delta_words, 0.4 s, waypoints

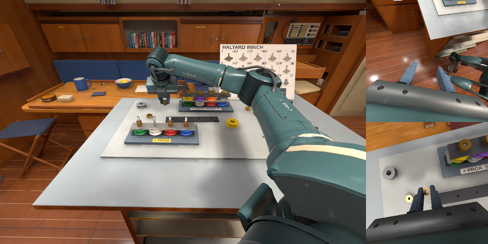R -77 282 593, -1 88 48, 100 0 1, 17. L -465 196 30, 28 81 52, 88 0 -47, 50. Base. Head -40 33. Camera 368, 0 55 83, 100 0 0

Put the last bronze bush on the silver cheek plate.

R left 22 up 36 near 130 ccw 15 close 17 L right 0 tipaway 0 B500500500
